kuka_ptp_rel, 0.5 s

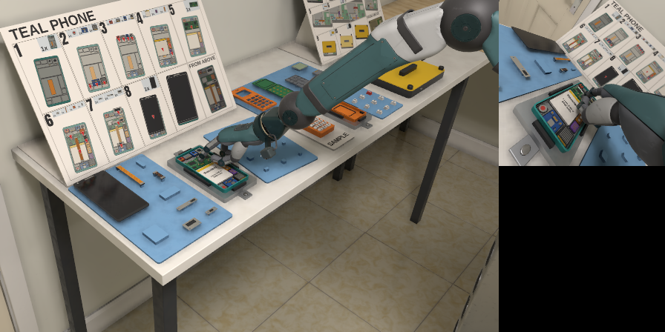R joints 89 60 80 -4 0, 85 -711 815, 0 -14 -99, 1 -99 14, 0, tips 33 78 95, 29 112 121, 6 41 64. Torso joints 629. Base. Camera 920 -237 1507, -73 -37 -58, -49 87 7

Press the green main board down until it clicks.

PTP_REL {A1 -0.04, A2 1.87, A3 -0.39, A4 -1.36, A5 0.01}
SET_index({index_x 1.0, index_y -1.4, index_z 0.1})
